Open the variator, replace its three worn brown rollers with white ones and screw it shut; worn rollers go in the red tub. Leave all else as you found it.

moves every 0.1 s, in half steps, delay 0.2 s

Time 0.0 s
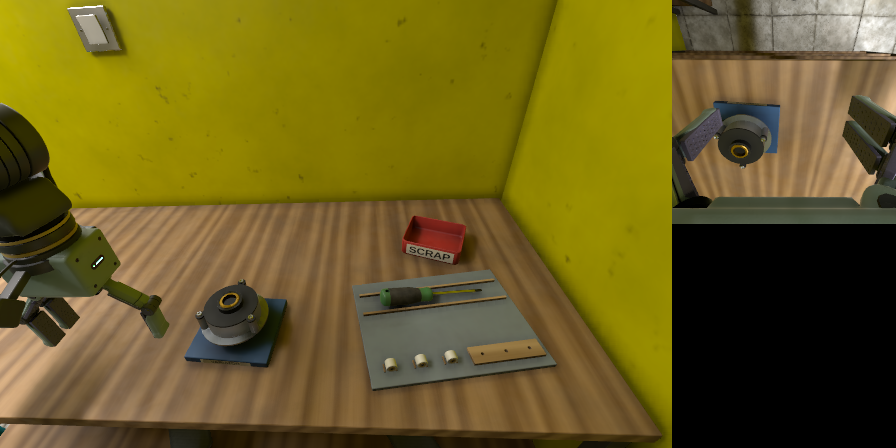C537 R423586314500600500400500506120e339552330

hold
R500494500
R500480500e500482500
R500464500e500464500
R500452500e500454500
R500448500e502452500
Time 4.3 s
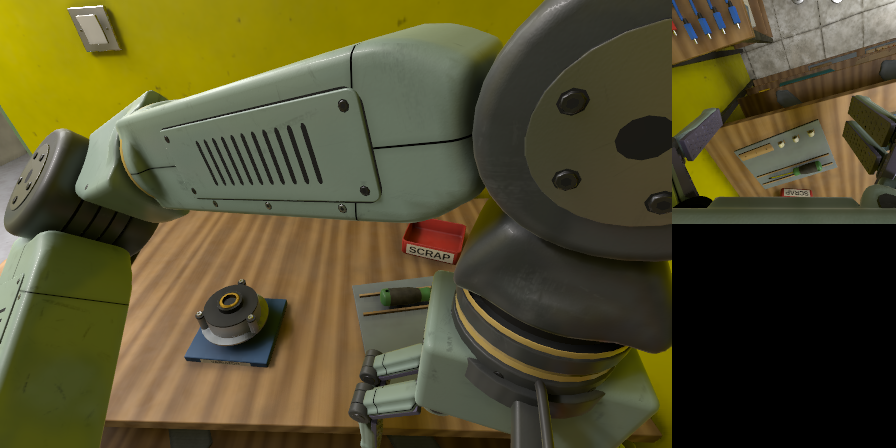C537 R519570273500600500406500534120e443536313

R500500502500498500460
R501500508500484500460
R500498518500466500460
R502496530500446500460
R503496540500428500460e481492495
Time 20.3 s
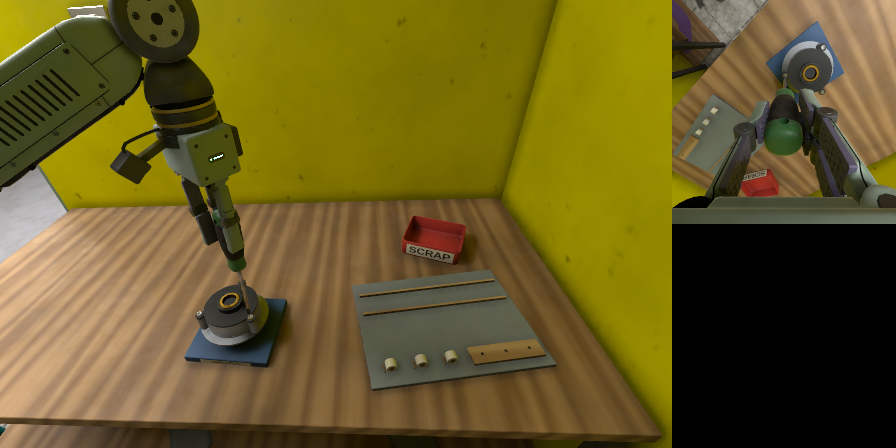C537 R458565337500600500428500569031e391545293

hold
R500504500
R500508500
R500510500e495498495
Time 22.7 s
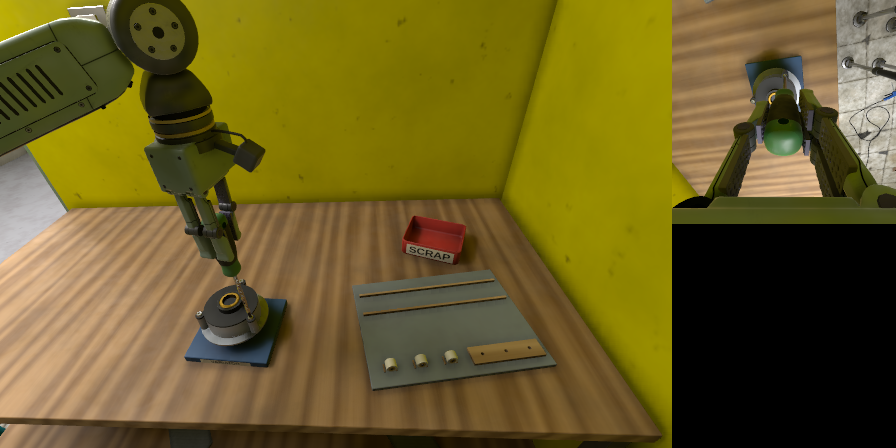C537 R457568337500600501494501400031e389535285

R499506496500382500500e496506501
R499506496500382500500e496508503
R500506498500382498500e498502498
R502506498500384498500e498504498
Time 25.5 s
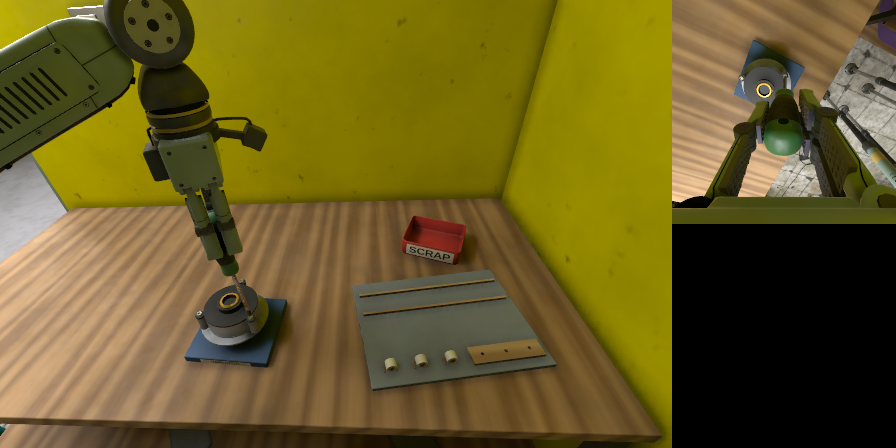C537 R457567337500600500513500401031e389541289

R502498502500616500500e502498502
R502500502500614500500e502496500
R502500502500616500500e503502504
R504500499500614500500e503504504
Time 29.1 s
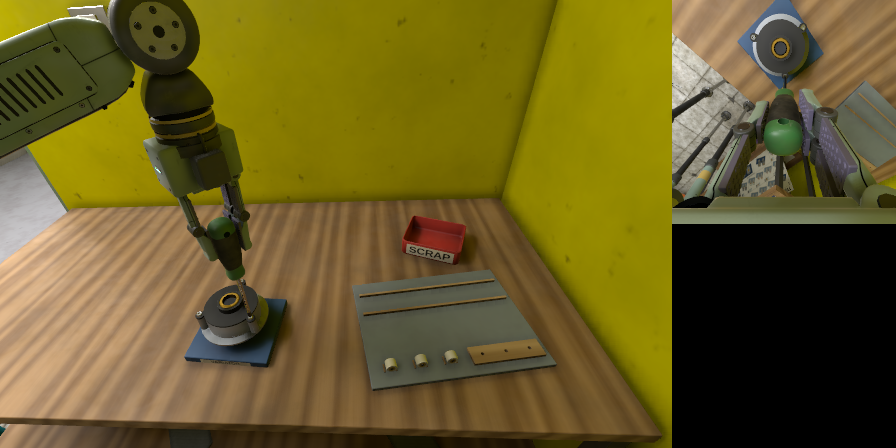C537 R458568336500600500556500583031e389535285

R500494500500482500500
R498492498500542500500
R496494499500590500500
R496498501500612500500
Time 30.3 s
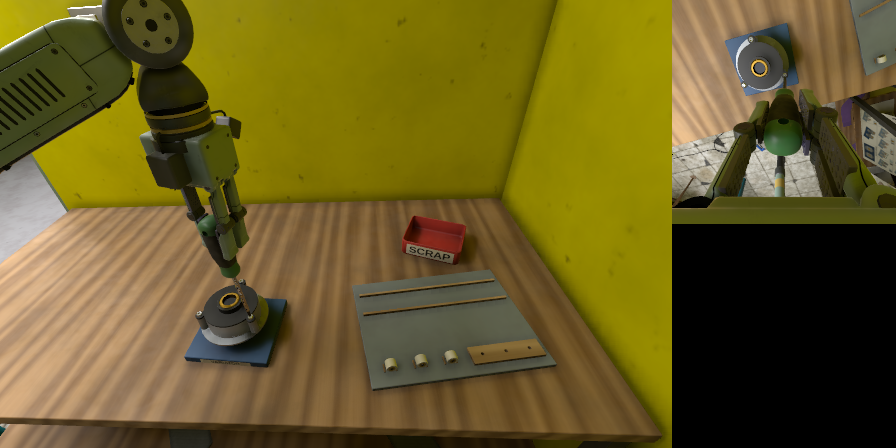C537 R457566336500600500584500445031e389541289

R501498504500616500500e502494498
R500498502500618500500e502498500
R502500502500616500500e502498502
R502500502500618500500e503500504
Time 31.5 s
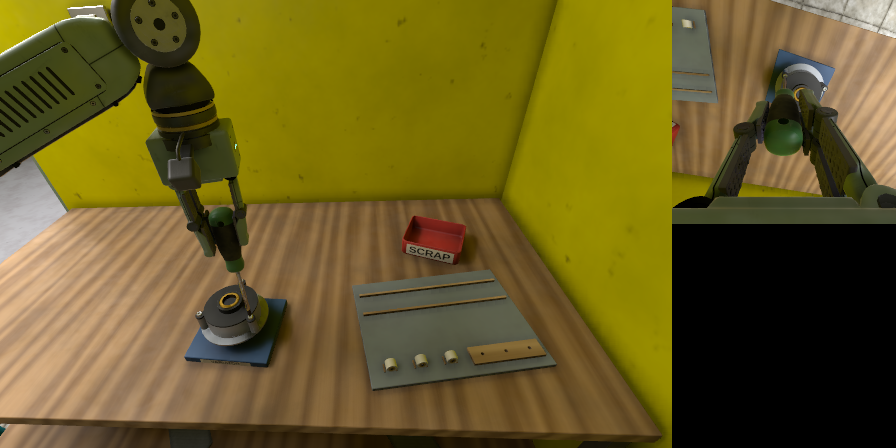C537 R458567337500600500401500514031e390541290

R500510500500524500500
R500508500500504500500
hold
R500506500
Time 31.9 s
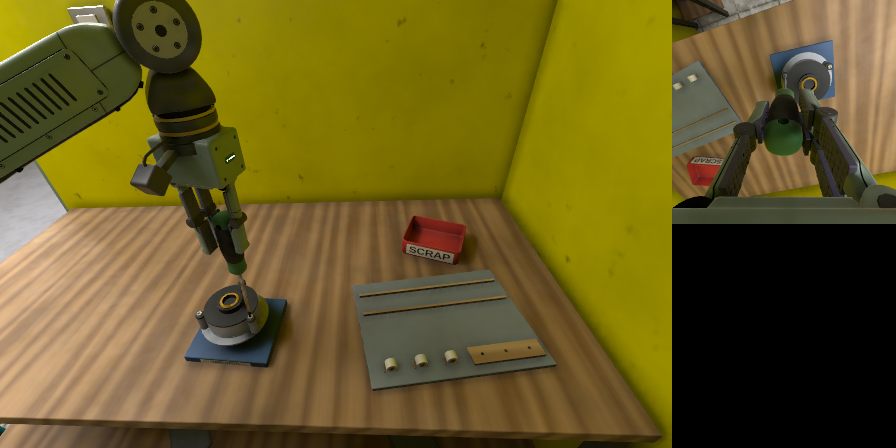C537 R458568337500600500406500534031e390542290

hold
R500506500500492500500
R500506502500452500500e498476482
R498506502498408500500
R496506503500386500500e501466476
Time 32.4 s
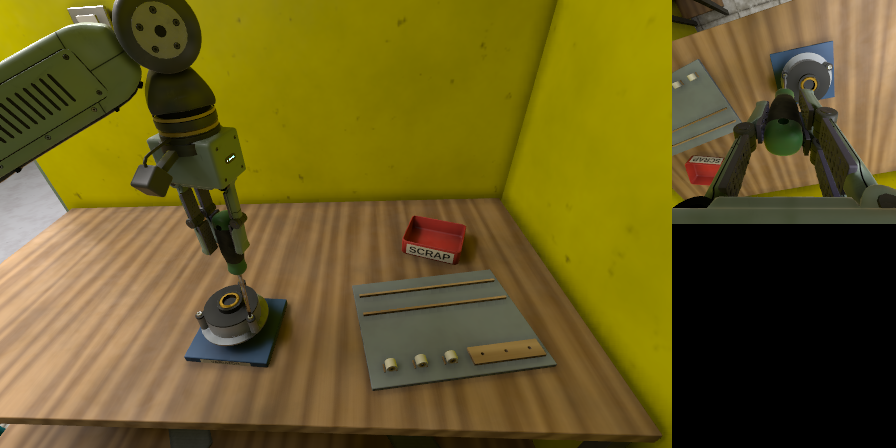C537 R458568337500600500402500520031e389540289

R496506503500382500500e500480484
R496506503498380500500e499492492
R496506501500382500500e497498494
R496506499500380500500e496504499
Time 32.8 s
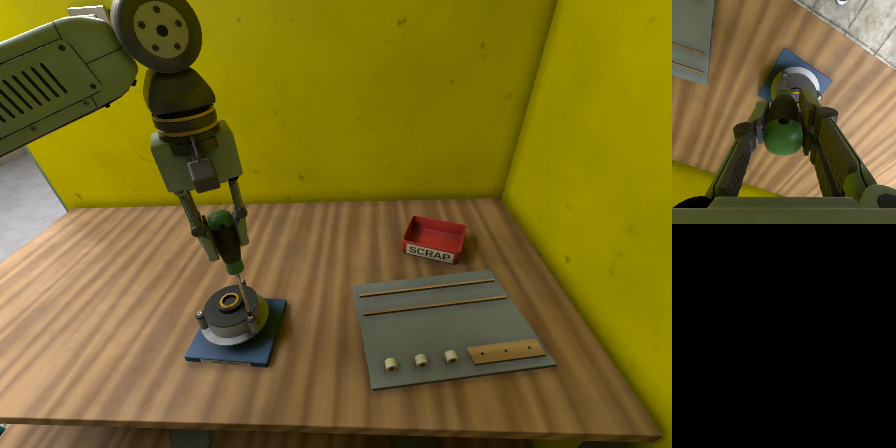C537 R458568338500600500420500440031e390535285

R496506499500384500500e494510503
R498506498498382500500e497512506
R498506498498382500500e498504500
R497506496500384500500e495500495
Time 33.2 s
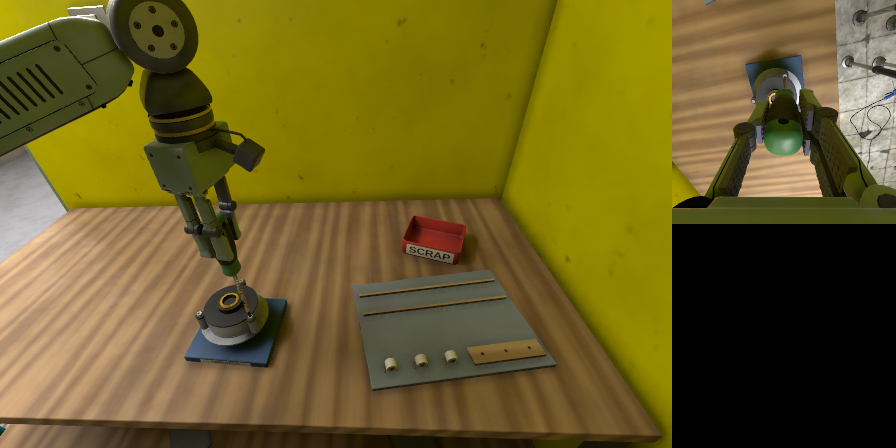C537 R457567337500600500506500400031e389536285

R499506496500384500500e496504499
R500506498498382500500e496506501
R500506498498380500500e498500498
R501506496500382500500e496504499
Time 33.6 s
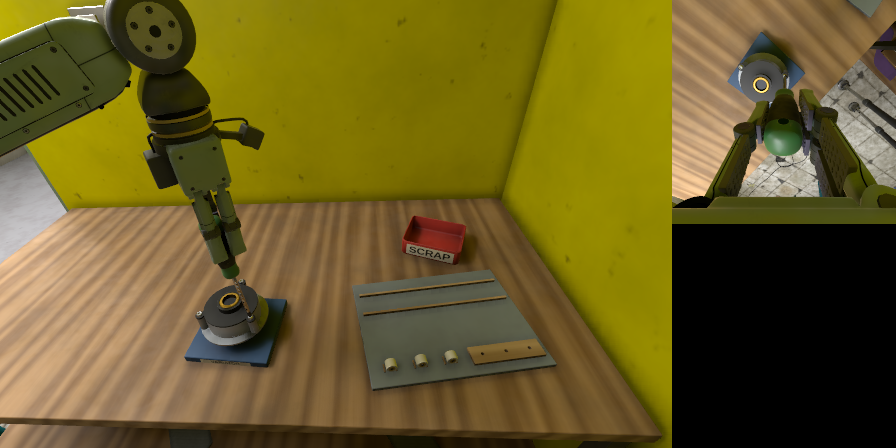C537 R457567337500600500579500439031e389536285

R501506496500382500500e498506500
R502506498500384500500e500500498
R504506499498382500500e500500500
R504506499500382500500e499504504
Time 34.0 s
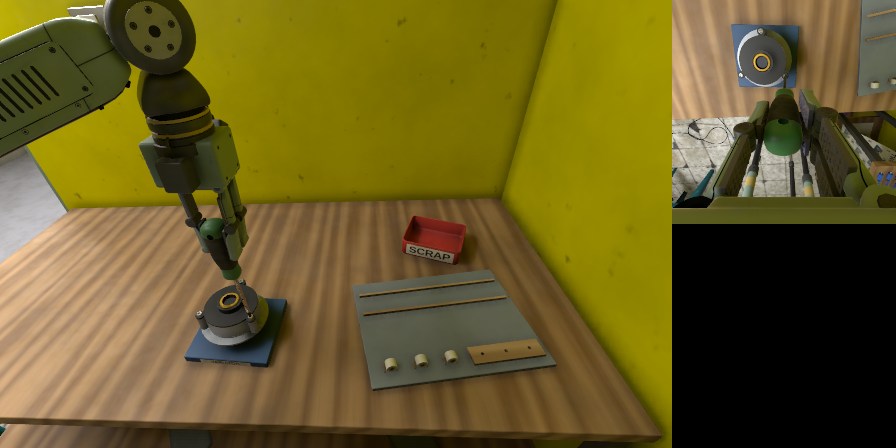C537 R457567336500600501599500511031e389536285

R504506499500384500500e500502502
R504506501500384500500e500498498
R502506502500388500500e501494496
R502500502500430500500
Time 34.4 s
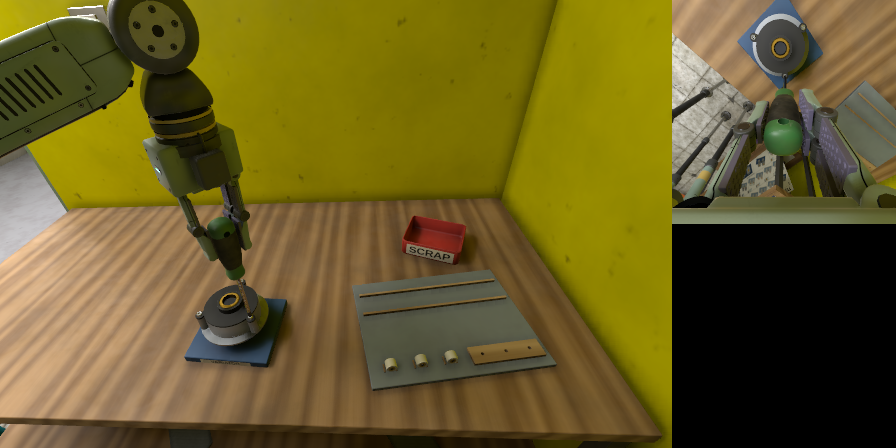C537 R458567336500600500548500588031e389535285

R500494500500482500500
R498492500500542500500e498522516
R498492498500590500500e496546533
R498498500500610500500e498538527
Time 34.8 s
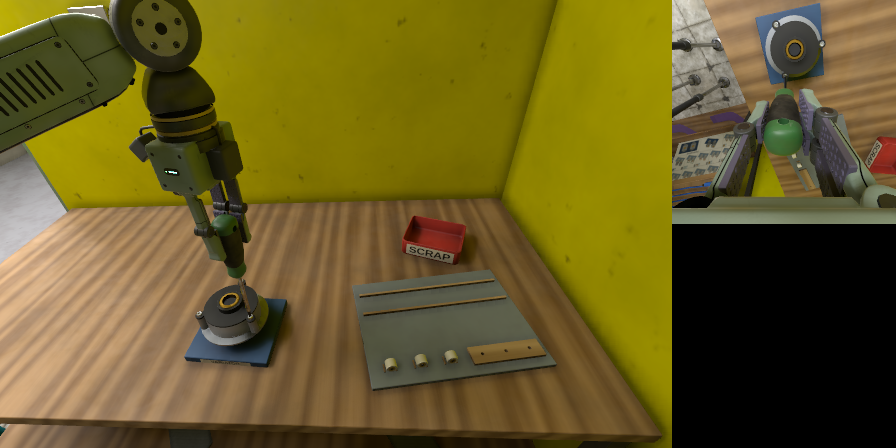C537 R458566336500600500543500590031e389536286

R496500501500614500500e500518512
R496500499500616500500e498502498
R496500501500614500500e499494494
R496500503500616500500e500498500
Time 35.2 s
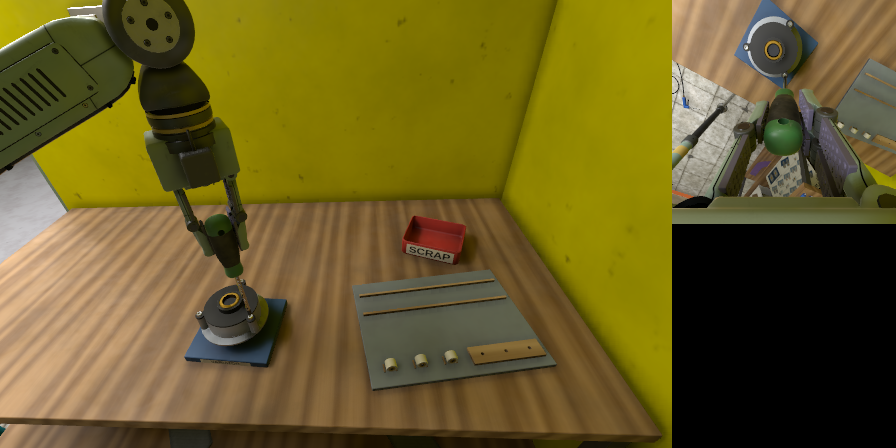C537 R457566336500600500598500518031e389541289

R499500504500618500500e500500502
R499500504500616500500e502494498
R498500502500614500500e503504504
R500498502500616500500e503504504
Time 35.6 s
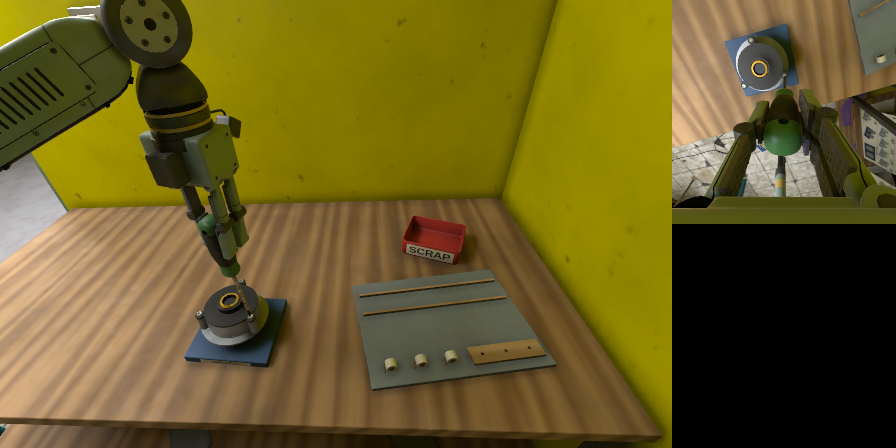C537 R457566337500600500584500446031e389540289

R501500504500616500500e502496500
R501500504500618500500e502498502
R502500502500618500500e502498502
R502500502500614500500e503500504
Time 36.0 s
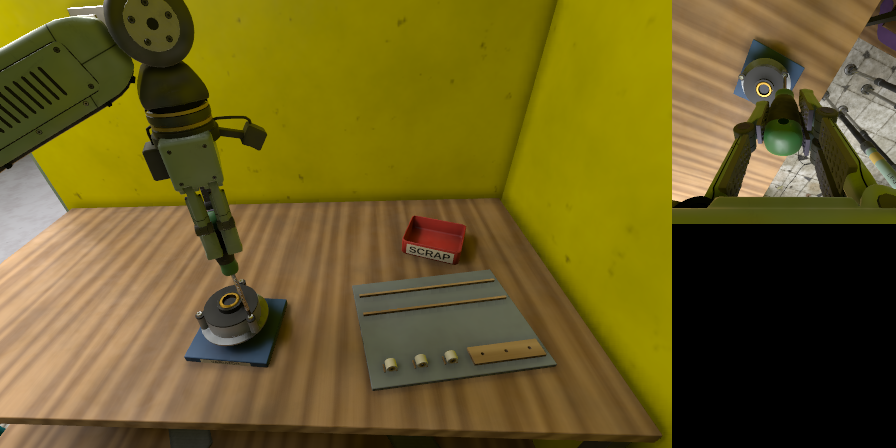C537 R457566337500600500502500400031e389541289

R502500502500616500500e503504506
R504500501500616500500e502498502
R504500501500616500500e503502504
R504498499500614500500e503504504
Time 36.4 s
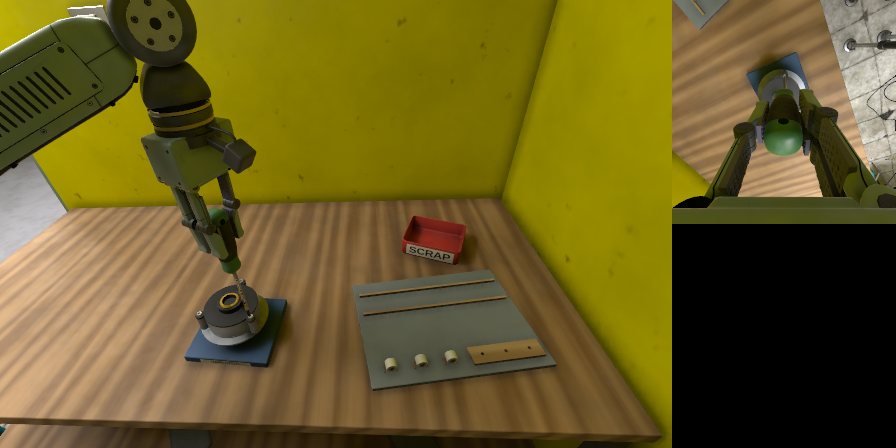C537 R458566338500600500425500434031e390541290

R504500499500616500500e502496498
R504500497500618500500e499494496
R501502496500608500500e498500498
R502508498500566500500
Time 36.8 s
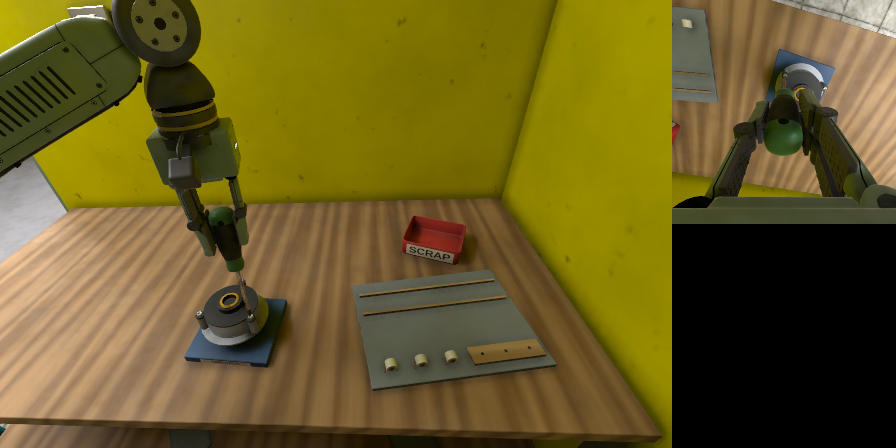C537 R458566337500600500401500514031e390541290

R500512500500524500500
R500508500
R500506500
hold
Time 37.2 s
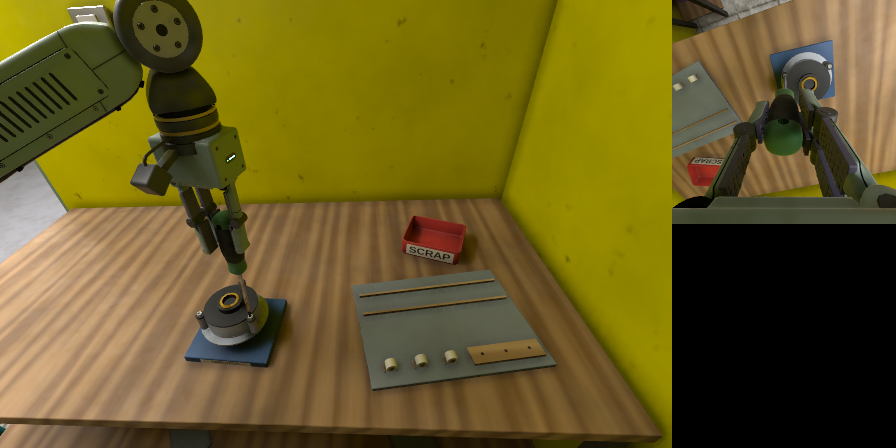C537 R458567337500600500406500534031e390542290

hold
R498506502500452500500
R498506502500404500500e498458470
R496506503500384500500
R496506503500382500500e499476480
R496506503498380500500e499500496
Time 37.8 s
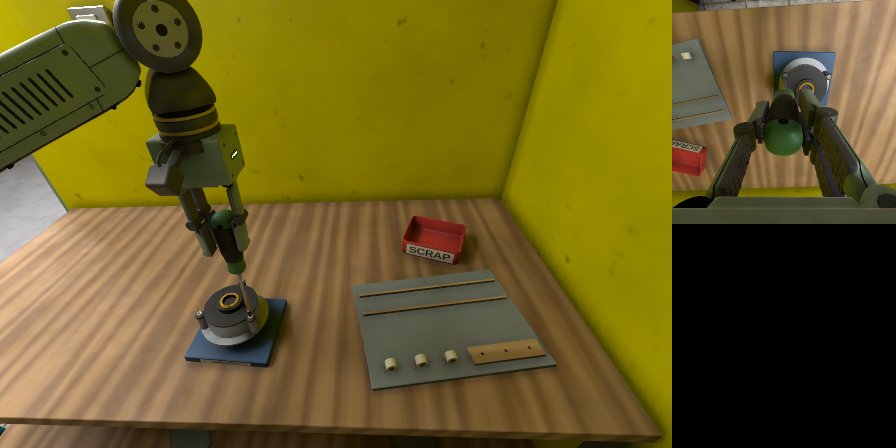C537 R458567337500600500400500491031e390535286

R496506501498382500500e498502498
R496506499500380500500e495500497
R496506499500380500500e494506499
R498506498498382500500e498506502
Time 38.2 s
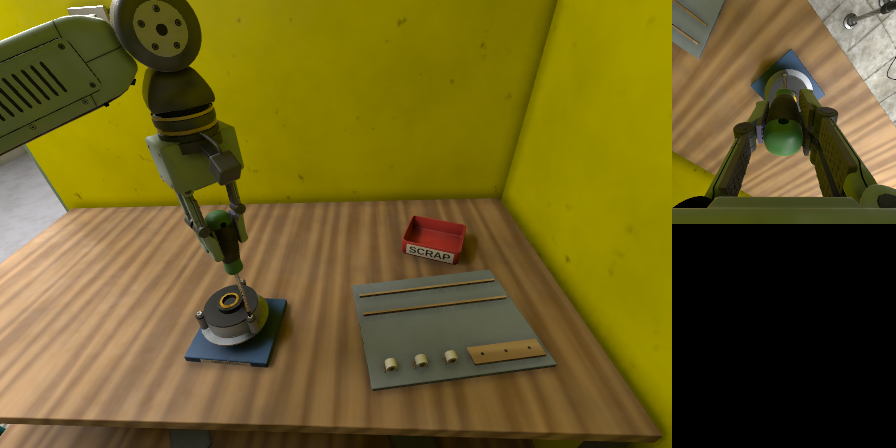C537 R457567338500600500443500418031e389534285

R498506498498382500500e498506502
R497506496498382500500e496506501
R497506496500384500500e494510503
R499506496498380500500e496506501
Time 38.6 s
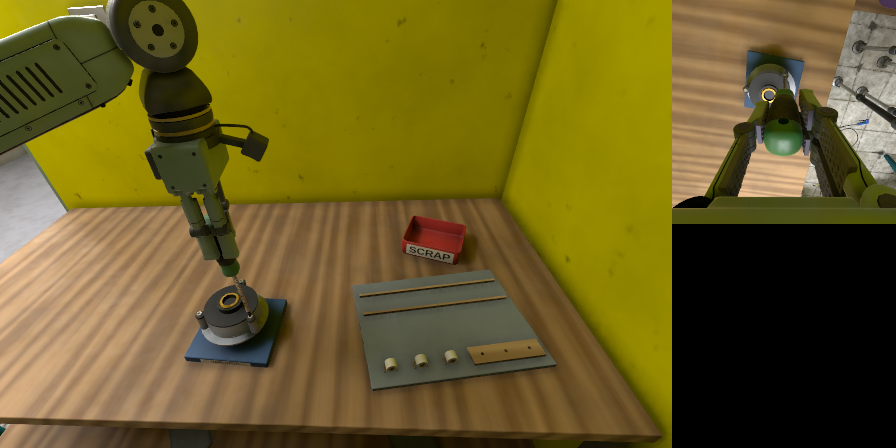C537 R457567337500600501526501404031e389535285

R502506498498382500500e500498498
R501506496498382500500e498502500
R501506496500382500500e496508503
R502506498500384498500e498502498
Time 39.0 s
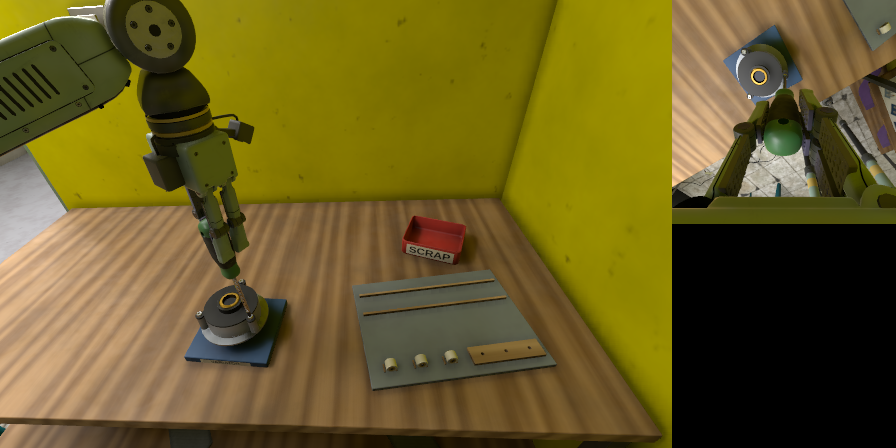C537 R457567336500600500591500458031e389535285

R504506499498382498500e500500500
R504506499498382500500e501504504
R504506499500382500500e500502502
R504506499500384500500e500500500
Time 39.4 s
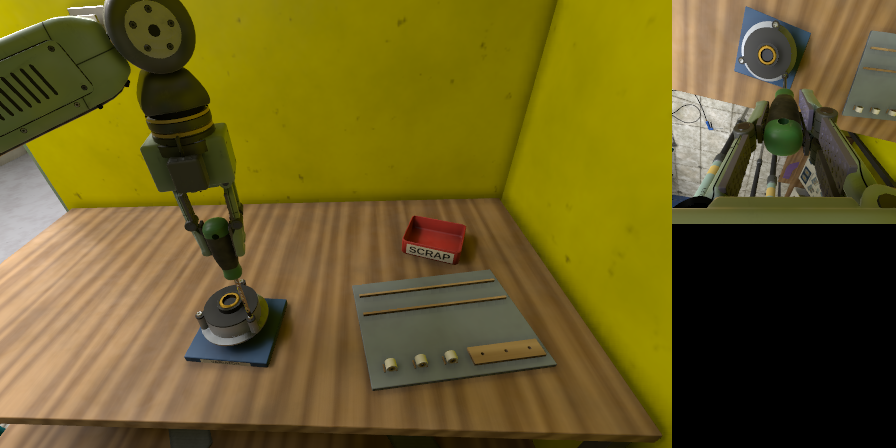C537 R458567336500600500585500552031e389535285

R504504501500388498500e502496498
R502500502500430500500
R500494500500482500500
R498492500500542500500
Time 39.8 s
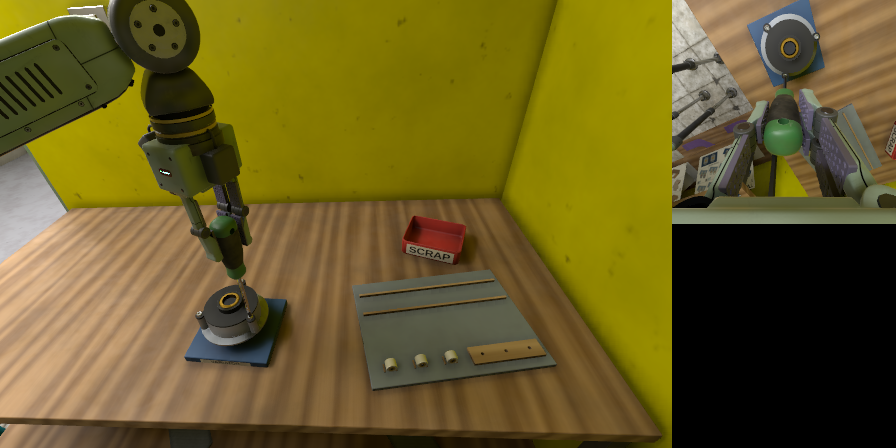C537 R458567336500600500531500595031e389534284

R498494498500590500500e496544531
R498498500498612500500e498542529
R496500501498614500500e500522514
R496498501500614500500e498502500
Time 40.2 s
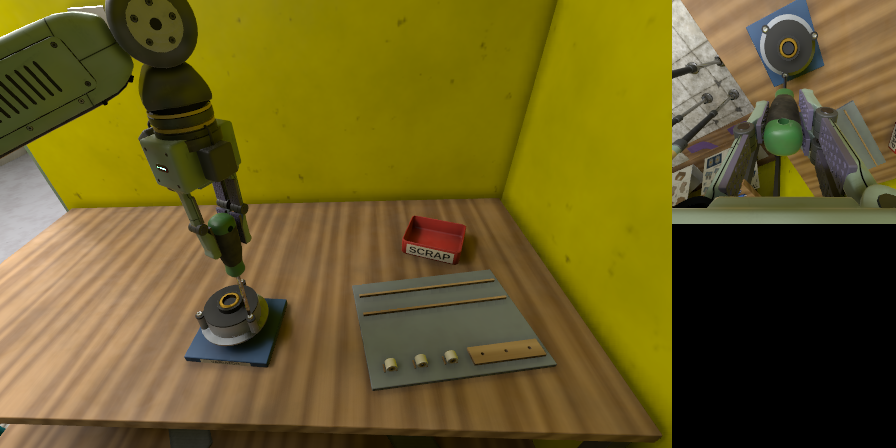C537 R458566336500600500576500565031e389540289

R496498501500614500500e497494494
R496500503500616500500e498500498
R498500502500616500500e500502500
R498500502500614500500e499494496
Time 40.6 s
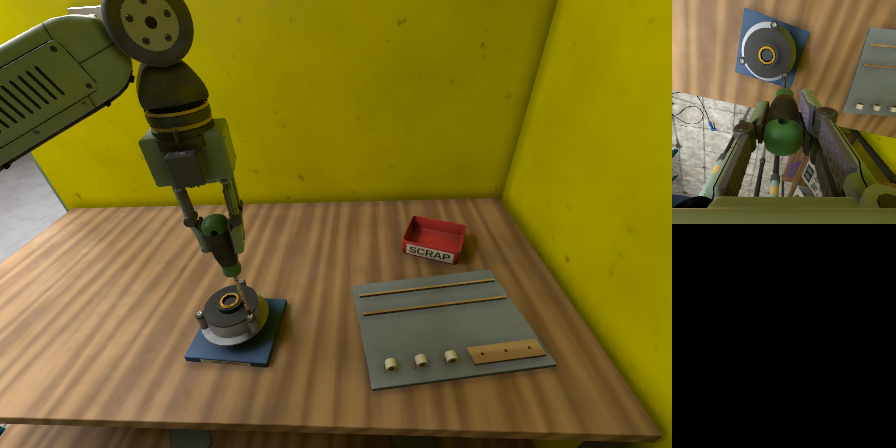C537 R457566336500600500599500485031e389541289

R499500504500618500500e501504504
R501500504500616500500e501504504
R501500504500614500500e502498500
R500498502500616500500e502498500
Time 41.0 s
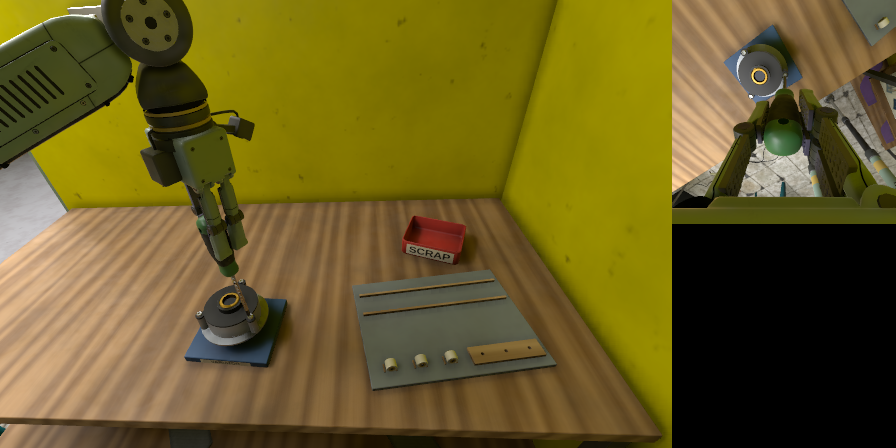C537 R457566337500600500553500415031e389541289

R502500502500616500500e502498502
R503500504500616500500e503500504
R503500504500618500500e503504506
R504500501500616500500e502498500
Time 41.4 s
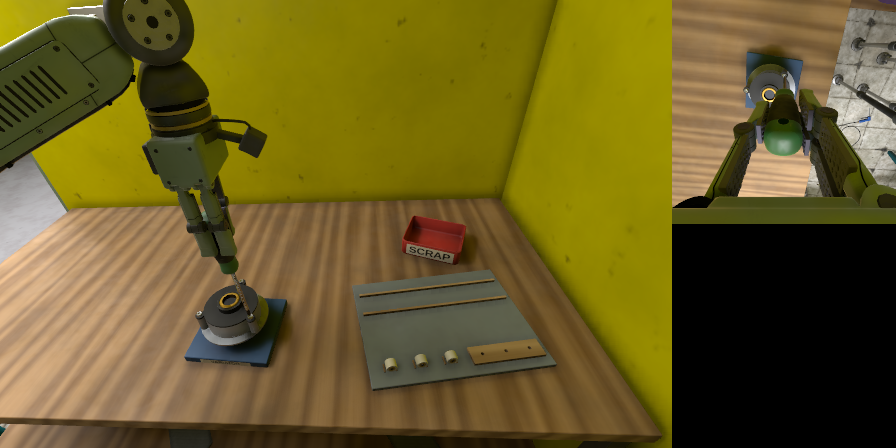C537 R457566337500600500480500402031e389541290

R504500499500616500500e503502504
R504498497500616500500e503504506
R504500499500614500500e502494498
R504502497500618500500e501492496
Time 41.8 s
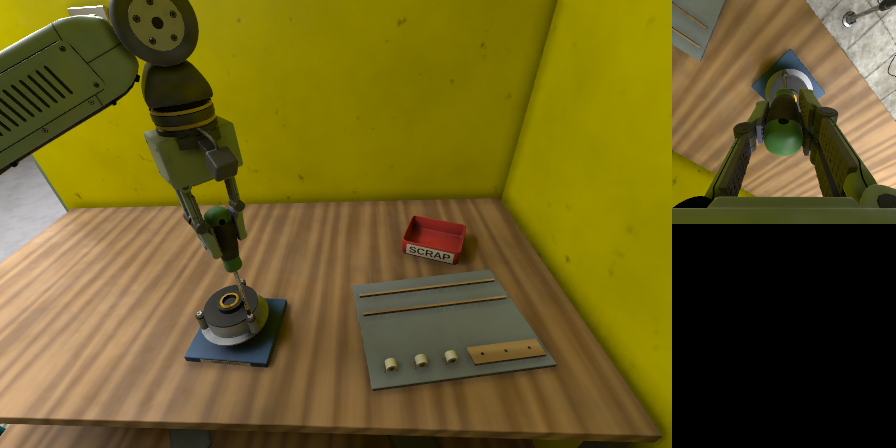C537 R458566338500600500413500451031e390541290

R502504498500608500500e500500500
R502508498500566500500
R500510500500524500500
R500508500
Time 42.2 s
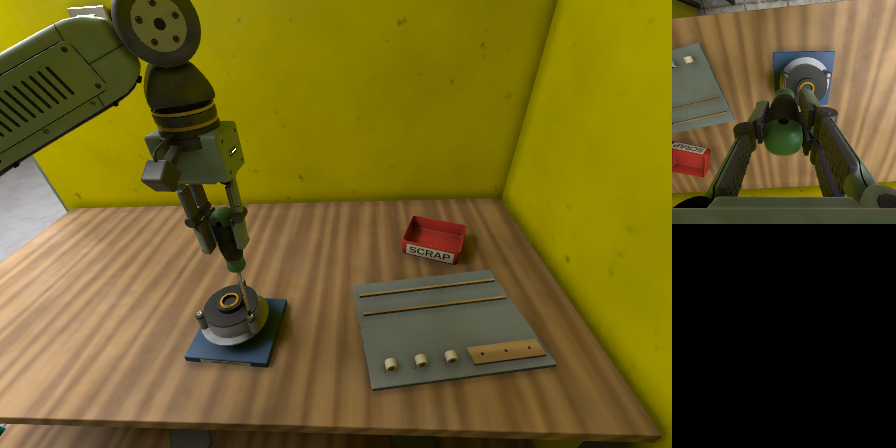C537 R458567337500600500405500531031e390541290

hold
hold
R500506502500452500500
R498506502500402500500e500458470
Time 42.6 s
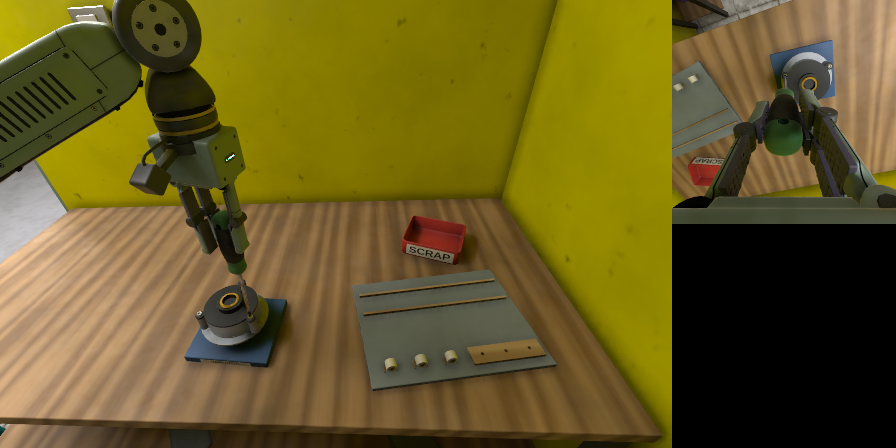C537 R458567337500600500405500530031e390542291

R496506503500382500500
R496506503500382500500e499476480
R496506503498382500500e498500498
R496506501498382500500e498502498
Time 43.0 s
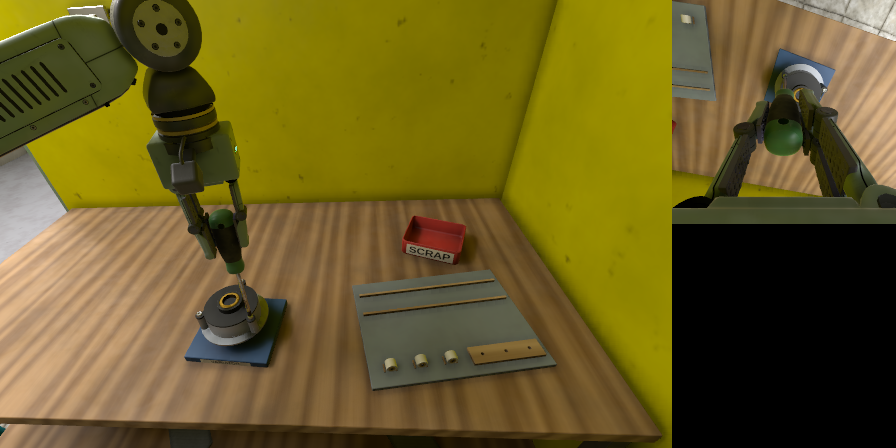C537 R458567337500600501409500458031e390534285

R496506499500382500500e495500497
R496506499500384500500e494506499
R498506498498382500500e496506501
R498506498498382500500e498506502
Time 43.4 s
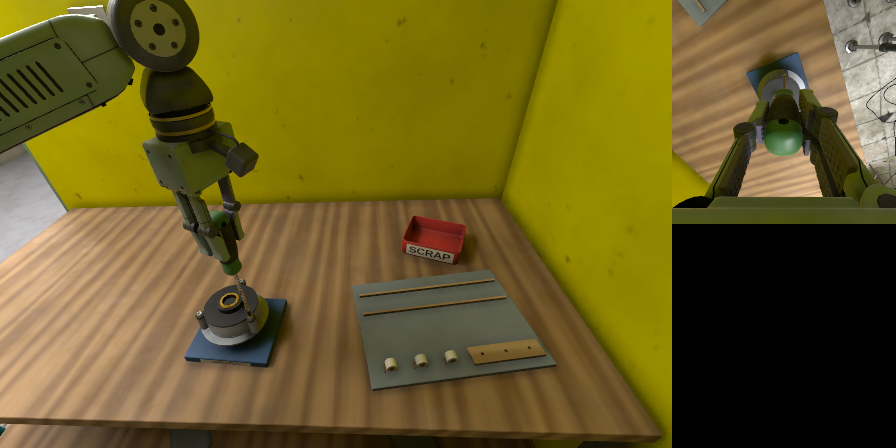C537 R457567337500600501483501401031e389535285

R497506496498380500500e496506501
R497506496500382500500e496510503
R499506496498380500500e496506501
R501506496498382500500e498500498
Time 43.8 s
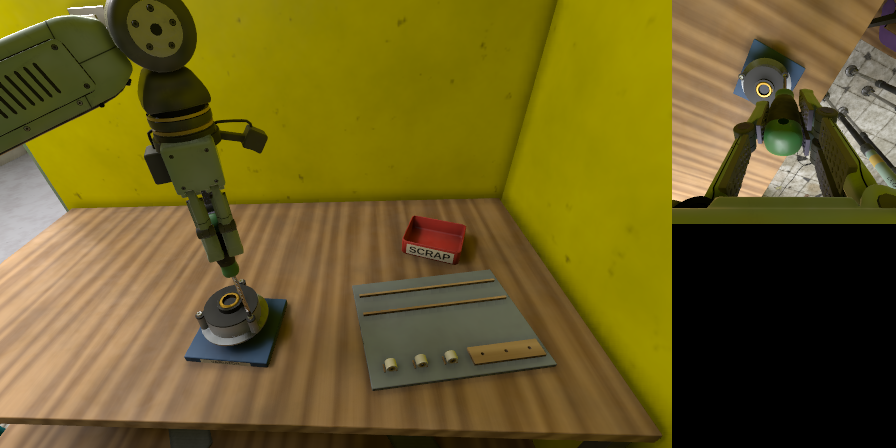C537 R457567337500600501565501424031e389536285

R501506496498384500500e498502500
R502506498498382498500e498506502
R502506498498382498500e500500500
R504506497500384500500e500500500
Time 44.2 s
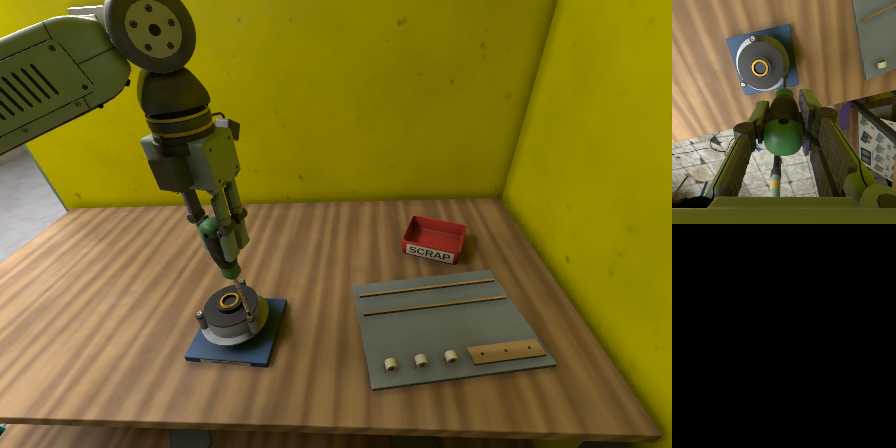C537 R457567336500600500599500489031e389536285

R504506497500384500500e501506504
R504506499498382498500e501504504
R504506501498382498500e502498502
R504504501500390500500e502496500
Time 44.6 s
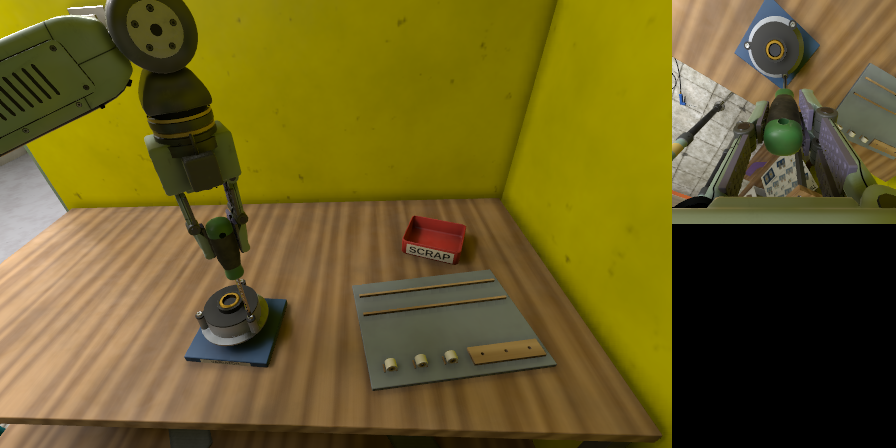C537 R458567336500600500573500569031e389535285

R502500500500432500500
R500494500500480500500
R498492500498542500500
R498494500498590500500
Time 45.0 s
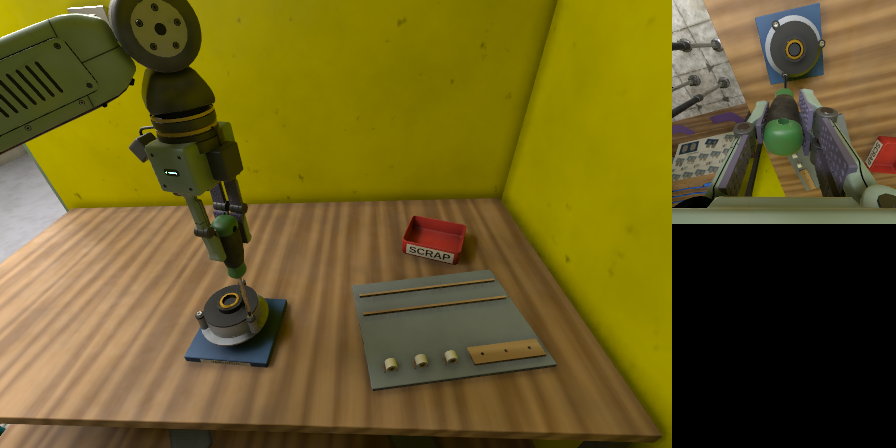C537 R458566336500600500535500594031e389534284

R498498500500610500500e498540527
R496498501500614500500e498524514
R496498501500616500500e498504500
R496500501500616500500e497494494
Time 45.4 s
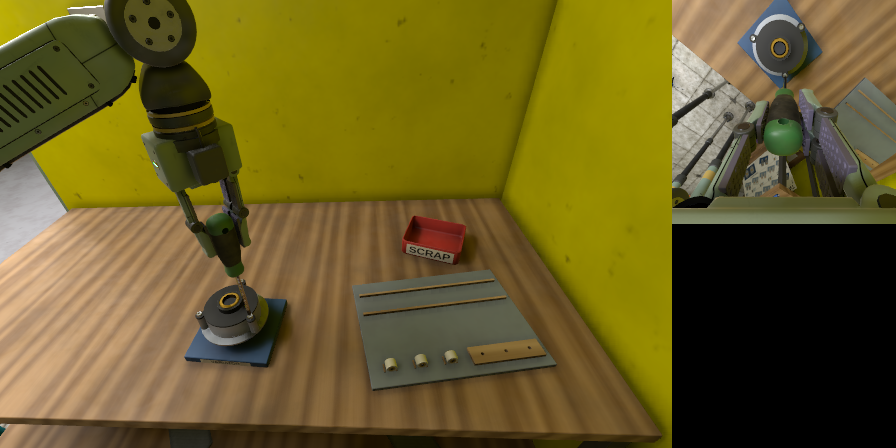C537 R457566336500600500593500538031e389541289

R496500501500614500500e498500498
R498500502500616500500e500500500
R499500504500618500500e499496496
R499500504500614500500e501504504
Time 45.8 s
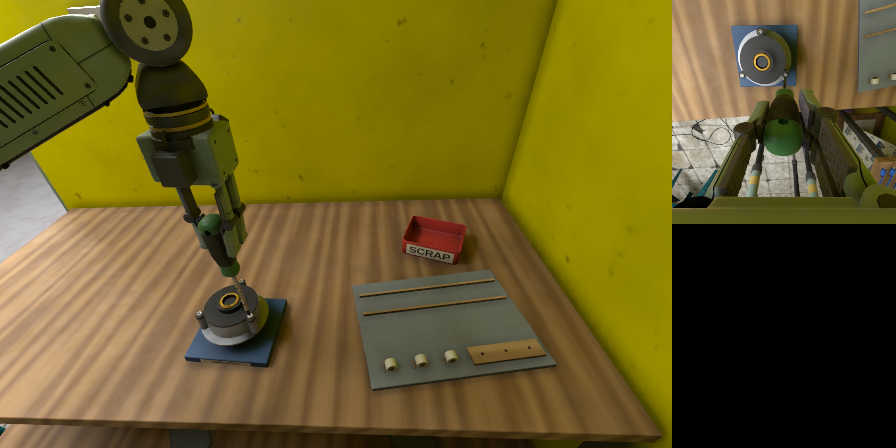C537 R457566336500600500589500455031e389541289

R501500504500616500500e501504504
R503500504500616500500e502498500
R500498502500614500500e502500502
R500498502500616500500e502498502
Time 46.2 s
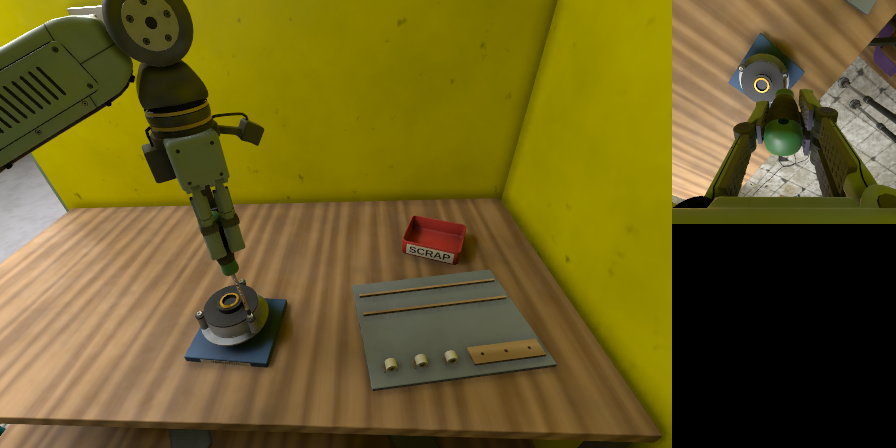C537 R457566337500600500534500406031e389541289

R503500504500614500500e502500502
R504502501500616500500e503504506
R504500501500616500500e502498502
R504500499500614502500e502492498
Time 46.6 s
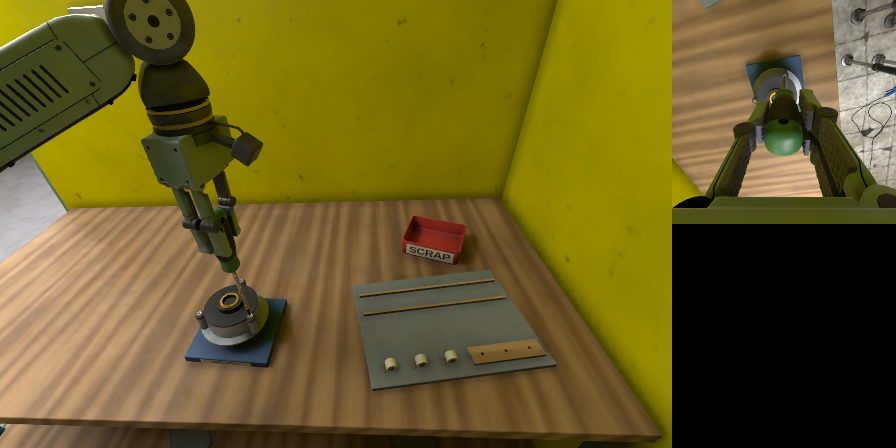C537 R457566338500600500450500414031e390541290

R502500500500616502500e503502504
R504500499500618500500e502502502
R504500497500614500500e500498498
R501502496500606500500e498500498
